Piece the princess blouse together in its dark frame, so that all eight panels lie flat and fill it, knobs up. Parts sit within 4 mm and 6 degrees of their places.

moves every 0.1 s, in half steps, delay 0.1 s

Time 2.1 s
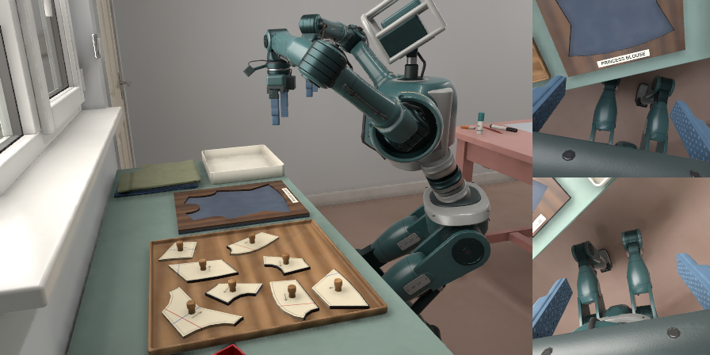C517 R532550635500600500524500597110e575508695 L504559575500600499524501597110e529516504

B507501484
hold
hold
R504500502 L502502478500498500460 B500500500
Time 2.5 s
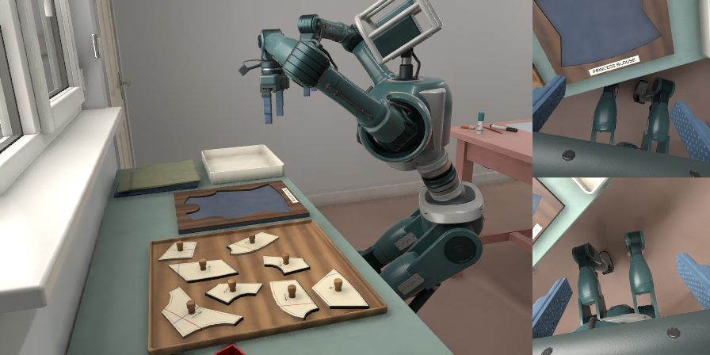C517 R532550639500600500528500596110e577508697 L501559580500600499528501596110e520516509

R507500505 L501506450500494500460
R512500508 L500510423500478500460
R520500512 L502512403500462500460e536528417
R525500516 L503514392500448500460e545534412
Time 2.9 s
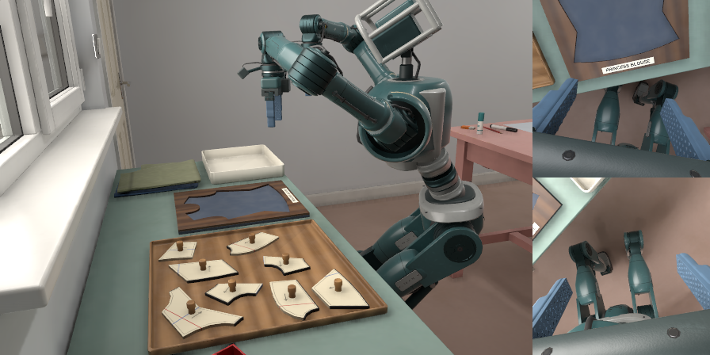C517 R534550641500600500528500596110e579509699 L502561565500600499513501599079e525520496

R528500519 L503514389500442500463e549542414
R529500523 L502514391499440498500e547550421
R532500523 L502514391499440498500e547556428
R533500522 L502514391500438500500e550564434
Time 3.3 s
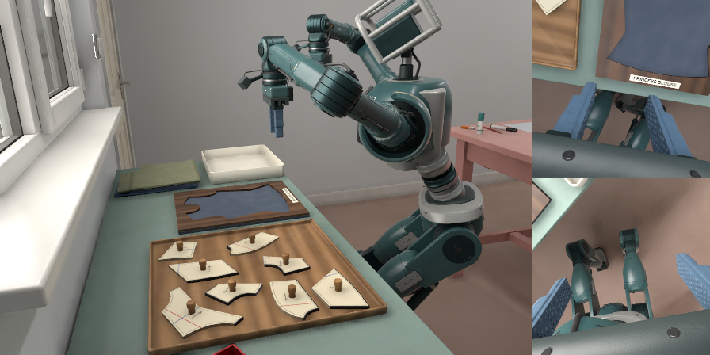C517 R539550645500600500528500596110e584511702 L503564545500600500475500597047e533528483

R532500520 L501514396500440500500e547566444
R523498515 L500510418499454498500
R514500511 L501508440497466500500
R510500510 L499506452497472500500
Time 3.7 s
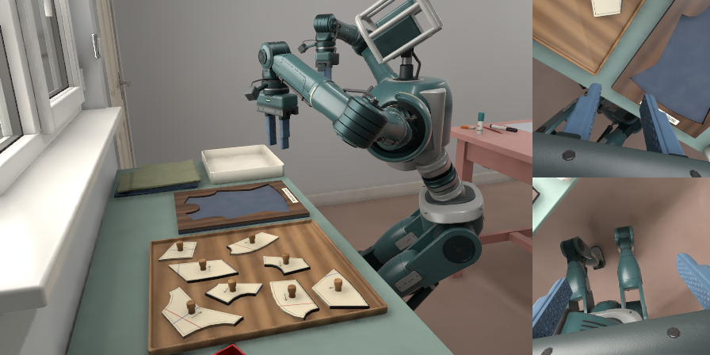C517 R545550649500600500528500596110e590513707 L504567524501600500438500579042e544543470

R512500508 L499504452498474501500e527518483
R512500508 L501504453498474501500e533508484
R512500508 L501504463500480500500e525502490
R511500507
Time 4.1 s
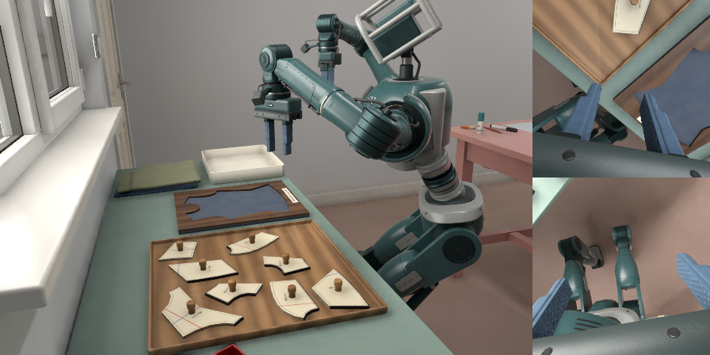C517 R548550651500600500528500596110e592514709 L504568515500600500425500567042e550546466

R509500505
R507500505
hold
hold
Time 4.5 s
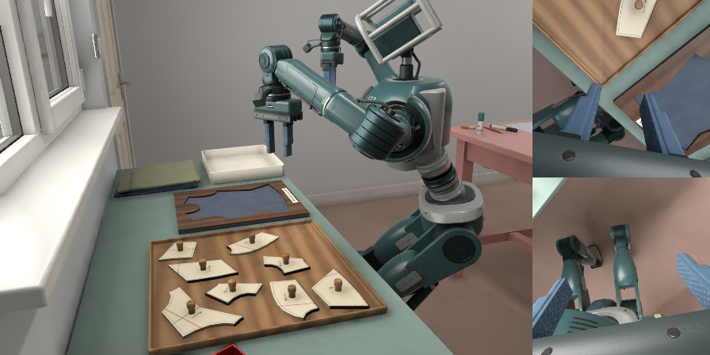C517 R549550652500600500528500596110e593515709 L504568515500600500425500566042e550546466

hold
L500524500500496500500
L500552500500490500500
L499582496500470500500
L500600490500448500500
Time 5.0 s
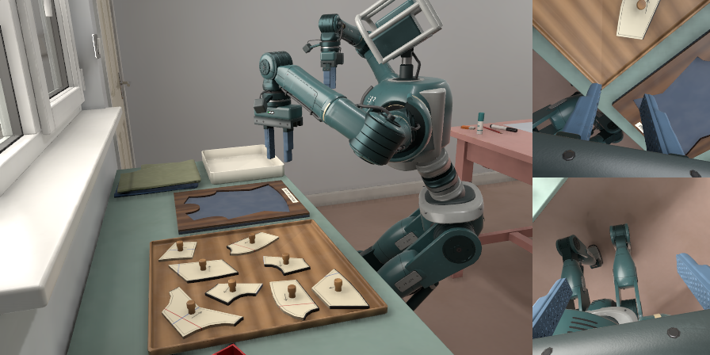C517 R549550652500600500528500596110e593515709 L504575515500600500421500562042e551553465

L500606472500436500500e528584487
L501598450500434500500e548572487
L503580423500432500500e564560487
L503560405500432500500e571546489
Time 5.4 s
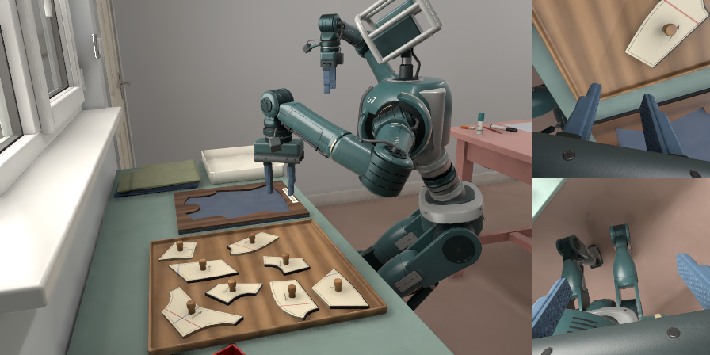C517 R549550652500600500528500596110e593515709 L504596507501600500402501520042e560569463

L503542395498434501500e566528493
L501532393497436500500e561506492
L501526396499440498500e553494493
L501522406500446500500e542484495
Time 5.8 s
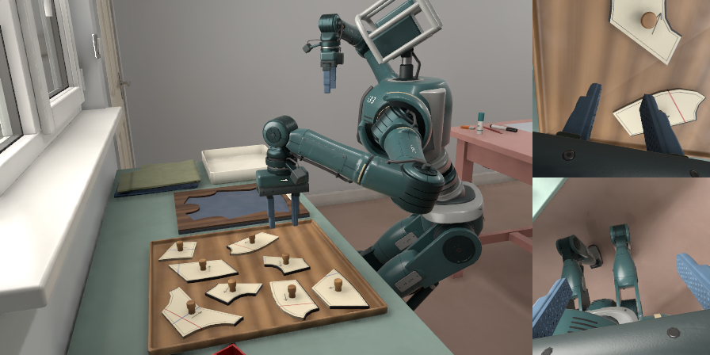C517 R549550652500600500528500596110e593515709 L505605485500600500404500471042e573572461

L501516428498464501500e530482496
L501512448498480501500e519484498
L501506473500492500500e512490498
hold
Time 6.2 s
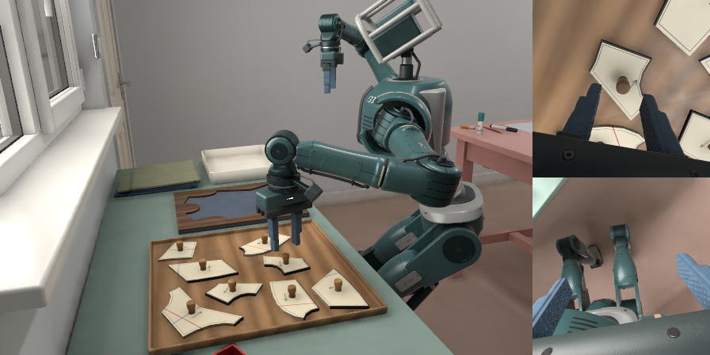C517 R549550651500600500528500596110e593515709 L506608472500600500414500450042e578569461

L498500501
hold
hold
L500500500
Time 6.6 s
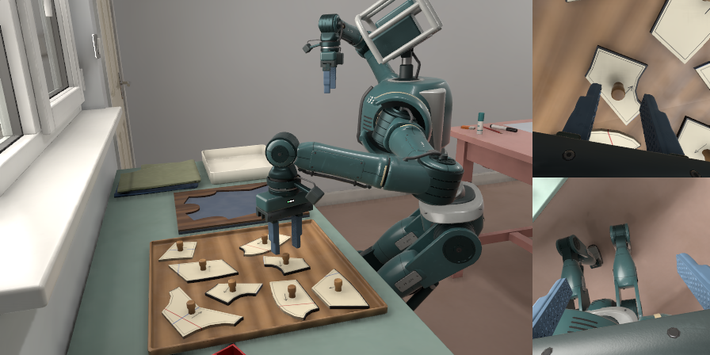C517 R549550652500600500528500596110e593515709 L506608470500600500414500449042e578569461

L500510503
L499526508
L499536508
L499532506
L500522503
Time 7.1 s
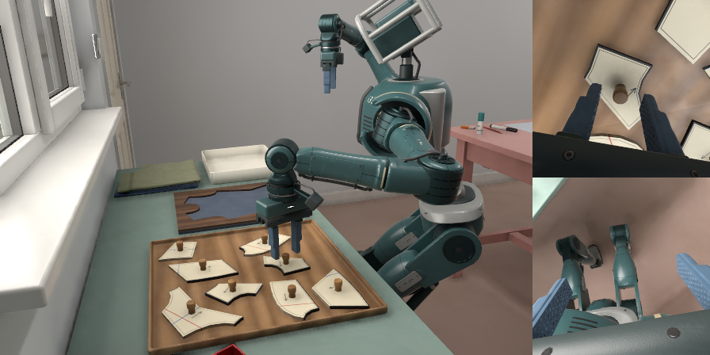C517 R549550652500600500528500596110e593515709 L506614472500600500414500449042e579568461

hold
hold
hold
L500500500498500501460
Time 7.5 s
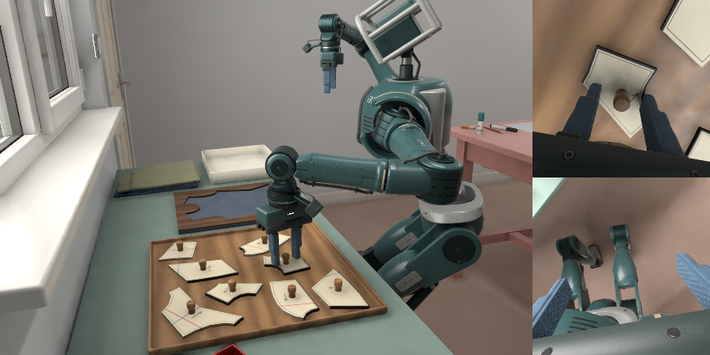C517 R549550652500600500528500596110e593515709 L506616472500600500414500449042e579568461

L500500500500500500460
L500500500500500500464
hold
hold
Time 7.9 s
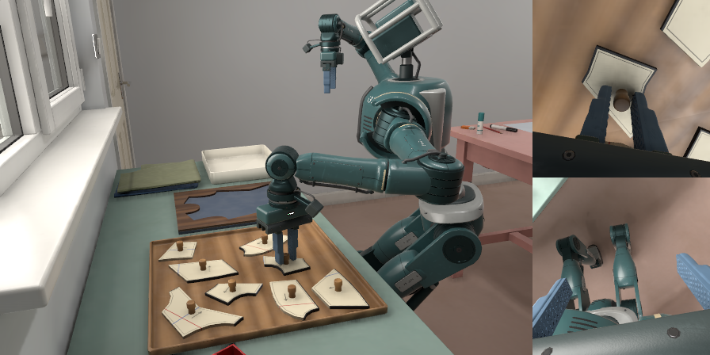C517 R549550651500600500528500596110e593515709 L506616472500600500414500449016e579568461

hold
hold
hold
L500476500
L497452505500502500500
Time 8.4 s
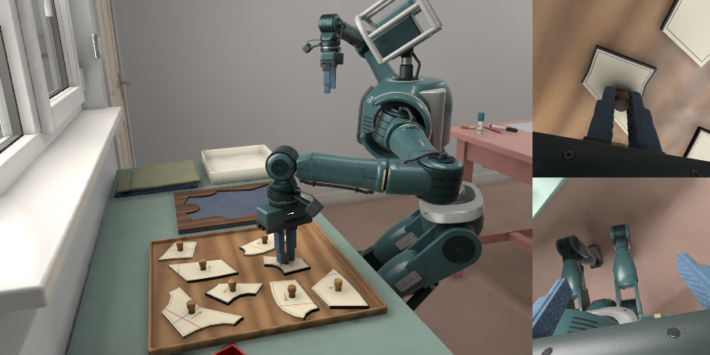C517 R549550651500600500528500596110e593515709 L506614472500600500414500449014e579568461

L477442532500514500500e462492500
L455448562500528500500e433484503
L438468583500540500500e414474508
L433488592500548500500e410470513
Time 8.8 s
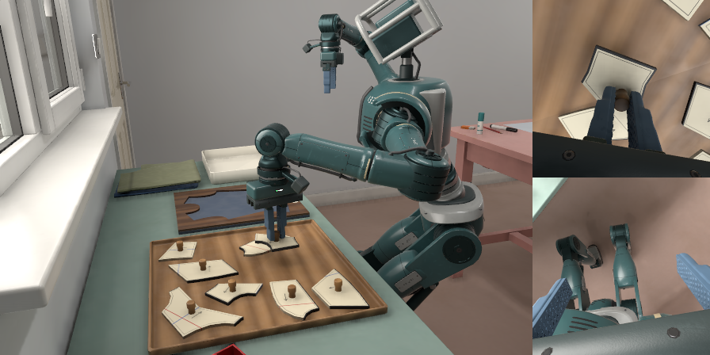C517 R549550651500600500528500596110e593515709 L499604480500600499408499461014e571566461

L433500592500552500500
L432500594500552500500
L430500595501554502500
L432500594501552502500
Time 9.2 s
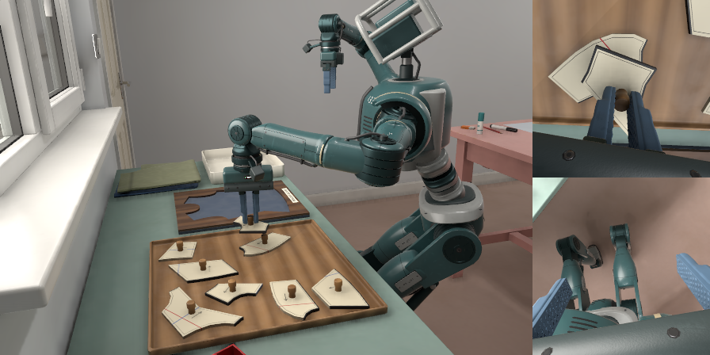C517 R549550652500600500528500596110e593515709 L482604503500600499400500504014e546558467

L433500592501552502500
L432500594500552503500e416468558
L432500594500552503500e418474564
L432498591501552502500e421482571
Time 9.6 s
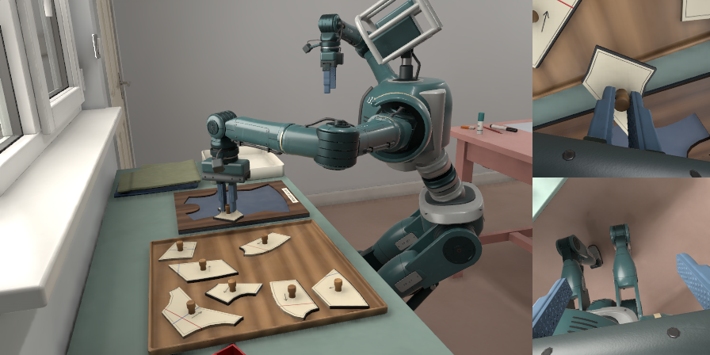C517 R549550652500600500528500596110e593515709 L467603522499600499409499541014e528552478

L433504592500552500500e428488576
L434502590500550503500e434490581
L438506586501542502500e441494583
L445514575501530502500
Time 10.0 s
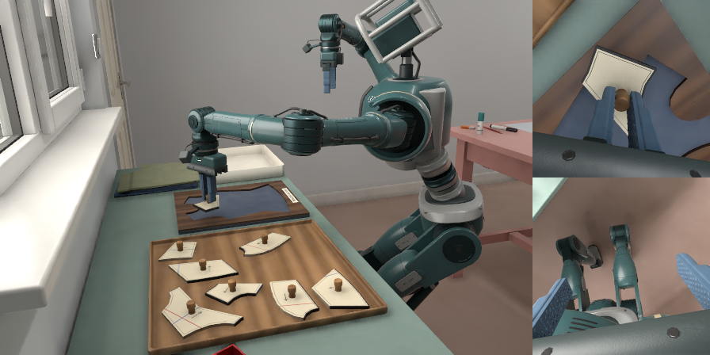C517 R549550652500600500528500596110e593515709 L454604539499600500427499568014e516550491

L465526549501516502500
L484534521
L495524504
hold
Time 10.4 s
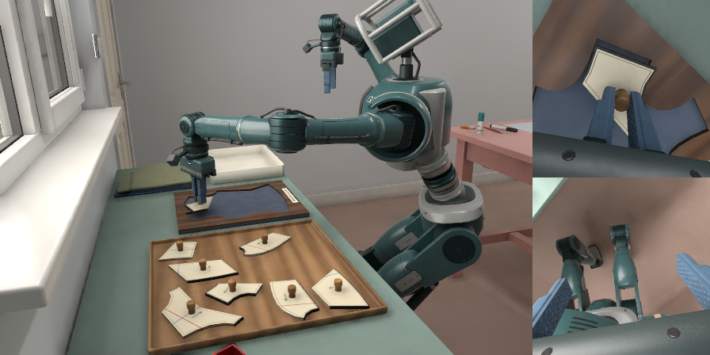C517 R549550651500600500528500596110e593515709 L447610548499600501435499576014e508552503

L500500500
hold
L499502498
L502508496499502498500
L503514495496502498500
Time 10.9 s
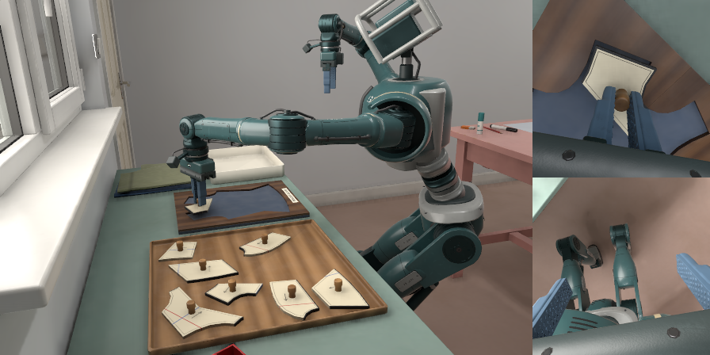C517 R549550652500600500528500596110e593515709 L447611548499600501435499576014e508553503

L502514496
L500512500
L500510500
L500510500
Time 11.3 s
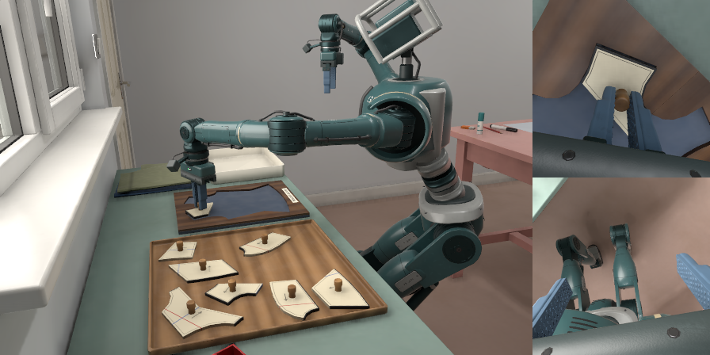C517 R549550652500600500528500596110e593515709 L448613547500600499435500576014e508554503

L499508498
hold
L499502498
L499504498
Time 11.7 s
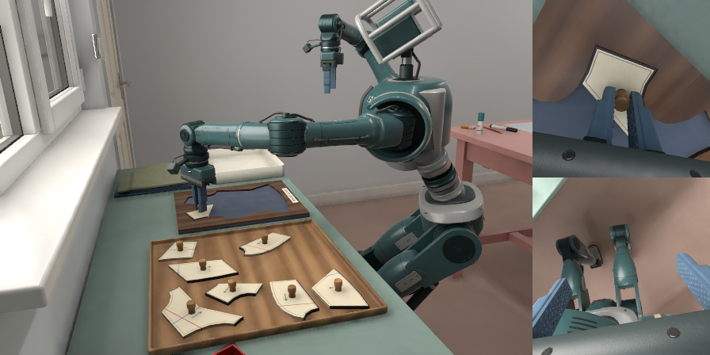C517 R549550652500600500528500596110e593515709 L448615547500600499435500576014e508554503

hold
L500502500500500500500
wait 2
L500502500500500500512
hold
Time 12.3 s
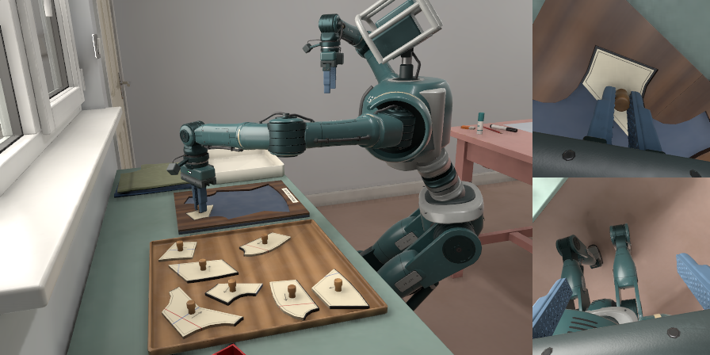C517 R549550652500600500528500596110e593515709 L448615547500600499435500576018e508554503

hold
L500498500
L500486500500500500516
L500464500
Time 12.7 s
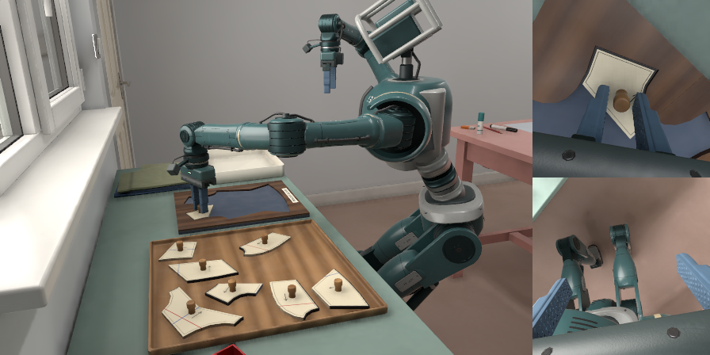C517 R549550651500600500528500596110e593515709 L448614547500600499435500576035e508554503

L505446483500494500500
L512438452500486500500
L521450421500482500500
L527476403500478500500
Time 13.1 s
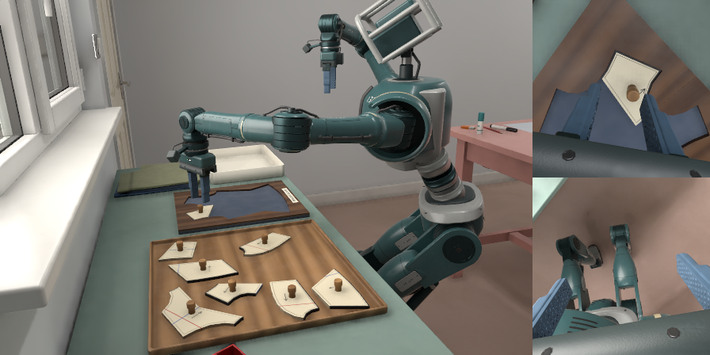C517 R549550652500600500528500596110e593515709 L450603538500600499429500571042e512550496

L530494394500476500500
L532502390500476500500
L531502392502478499500
L531504392499478498500e554508446
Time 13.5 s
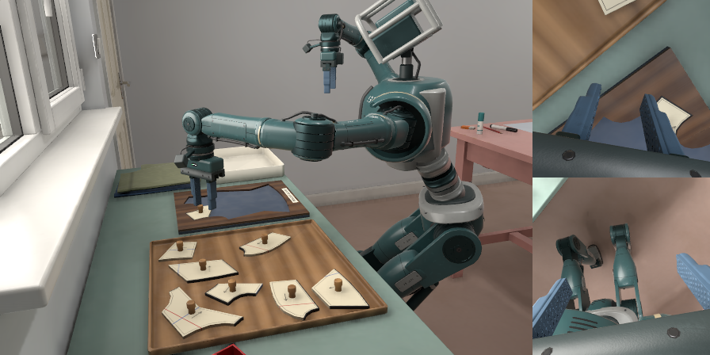C517 R549550652500600500528500596110e593515709 L457602515499600500418500557042e524552482

L530502391499476498500e558506451
L532502390500476500500
L533504391500478500500
L533504391499478498500
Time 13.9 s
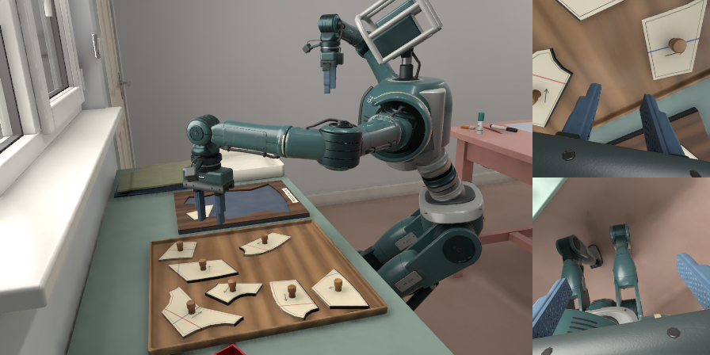C517 R549550652500600500528500596110e593515709 L465603492500600500410500543042e537555472

L530502391499476498500
L530502391500476500500
L532502390500478500500
L532502390500478500500
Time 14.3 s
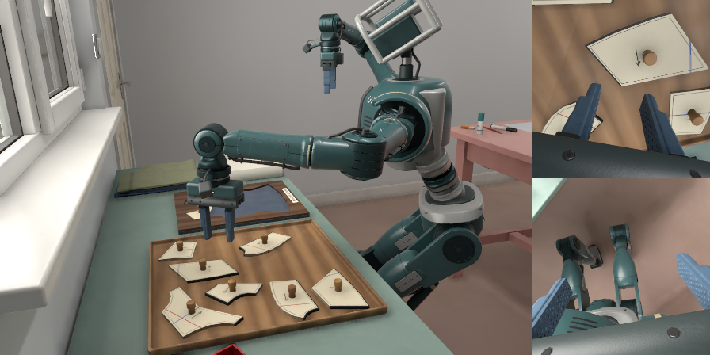C517 R549550651500600500528500596110e593515709 L472603469500600500404500527042e546558467

L530504394498478501500
L529508405497480500500
L524516424499484498500
L514526453
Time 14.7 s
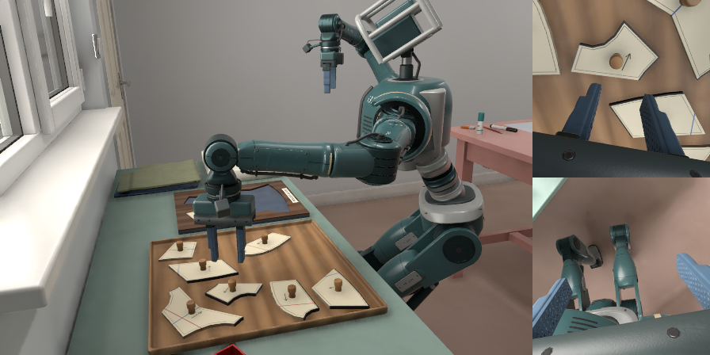C517 R549550651500600500528500596110e593515709 L478605449500600500401500512042e551559465

L505524478
L501512492498498501500
hold
hold
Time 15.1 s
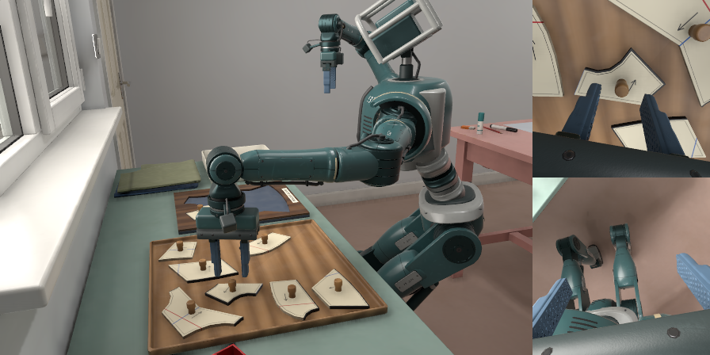C517 R549550652500600500528500596110e593515709 L479608446500600500401500510042e551560465

hold
hold
L500518500
L498534501
L500538500
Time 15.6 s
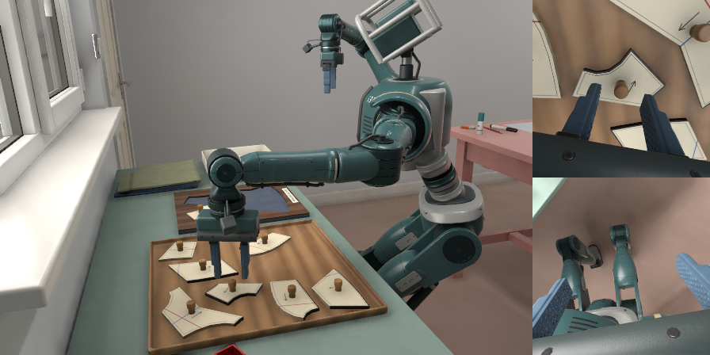C517 R549550652500600500528500596110e593515709 L479612446500600499401500510042e551560465

L500528500
L500514500
hold
hold
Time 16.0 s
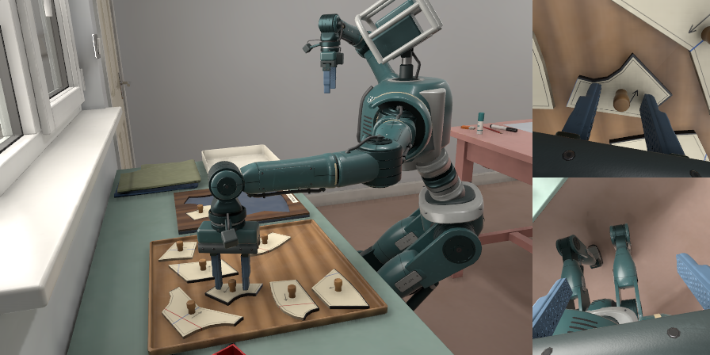C517 R549550651500600500528500596110e593515709 L479616446500600500401500511042e551560465

L500500500500500500460
L500500500500500500460
L500500500500500500460
L500500500500500500467
hold
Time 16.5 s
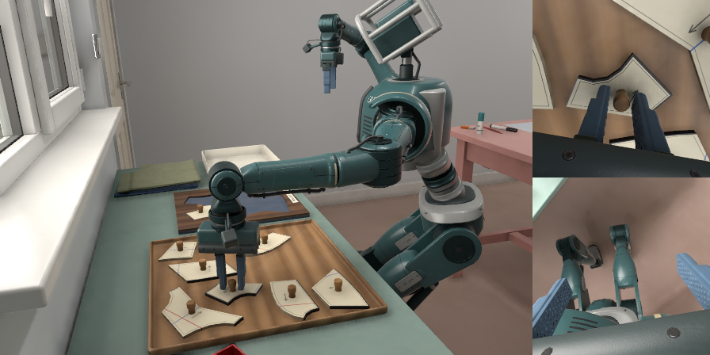C517 R549550652500600500528500596110e593515709 L479616446500600500401500511020e551560465

hold
hold
hold
L500476500
L498454507500502500500
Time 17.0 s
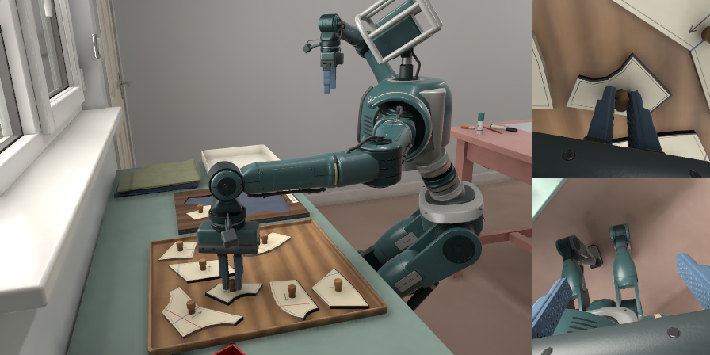C517 R549550651500600500528500596110e593515709 L479615446500600500401500510014e551560465

L489442537500506500500
L480446570500512500500
L474466595500520500500
L472488605502524499500
